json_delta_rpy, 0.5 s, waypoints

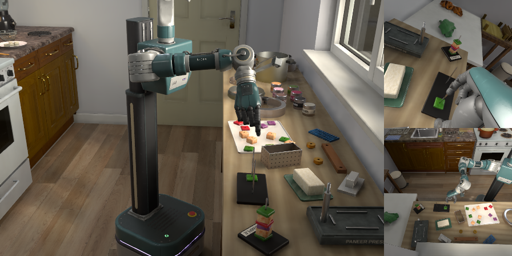R 663 -343 1020, 22 11 -97, 42 -91 0, 30, tips 15 16 124, 15 78 125, 6 44 74, -10 40 66, -21 39 59. Base. Camera 1142 -1424 1500, -51 77 -38, 83 56 1

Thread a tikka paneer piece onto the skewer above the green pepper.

{"arm": {"position": {"x": -48.1, "y": 196.7, "z": -26.9}, "rotation": {"roll": -2.3, "pitch": 5.1, "yaw": -13.0}, "thumb": {"thumb_x": 0.0, "thumb_y": 0.5, "thumb_z": -0.6}, "index": {"index_x": -0.1, "index_y": 0.0, "index_z": 0.0}, "middle": {"middle_x": 0.0, "middle_y": 0.0, "middle_z": 0.1}, "ring": {"ring_x": 0.0, "ring_y": 0.0, "ring_z": 0.1}, "little": {"little_x": -0.2, "little_y": 0.0, "little_z": -0.2}}, "base": {"forward": 0.0, "left": -0.1, "turn_left": 0.0}}
